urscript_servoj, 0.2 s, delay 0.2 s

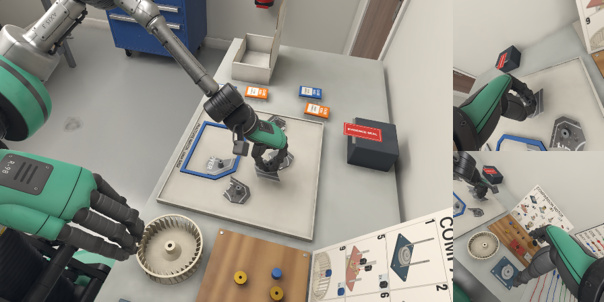R joints 124 33 -70 112 -93 98 -116, 426 -19 316, 0 -1 -100, 97 25 0, 96, tips 15 -12 123, 21 106 124, 4 106 125, -13 107 122, -28 104 102. L joints -27 146 14 98 87 -35 79, 611 336 77, 2 2 -100, -92 -40 -2, 7, tips 15 -34 124, 24 -55 126, 6 -57 125, -10 -41 61, -21 -40 55. Torso joints 200. Base. Camera 631 -144 653, -17 64 -75, 96 27 2
servoj([2.1611, 0.5784, -1.2164, 1.9462, -1.6238, 1.7096, -2.0224]) # right
rq_move(0) # right
set_thumb([0.015, -0.012, 0.123]) # right
set_index([0.021, 0.106, 0.124]) # right
set_middle([0.004, 0.106, 0.125]) # right
set_ring([-0.013, 0.107, 0.122]) # right
set_little([-0.028, 0.104, 0.102]) # right
servoj([-0.4757, 2.5482, 0.2379, 1.7133, 1.5181, -0.6106, 1.3721]) # left
rq_move(237) # left
set_thumb([0.015, -0.034, 0.124]) # left
set_index([0.024, -0.055, 0.126]) # left
set_middle([0.006, -0.057, 0.125]) # left
set_ring([-0.010, -0.041, 0.061]) # left
set_little([-0.021, -0.040, 0.055]) # left
set_torso([0.200])
set_base([0.000, 0.000, 0.0000])

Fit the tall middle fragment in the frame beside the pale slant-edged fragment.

servoj([2.1602, 0.5788, -1.2171, 1.9469, -1.6247, 1.7088, -2.0220]) # right
servoj([-0.5750, 2.4143, 0.4688, 1.7415, 1.4288, -1.2539, 1.9581]) # left
rq_move(255) # left
set_thumb([0.015, -0.037, 0.124]) # left
set_index([0.023, -0.053, 0.125]) # left
set_middle([0.006, -0.056, 0.125]) # left
set_ring([-0.010, -0.041, 0.060]) # left
set_base([0.000, 0.000, -0.0005])
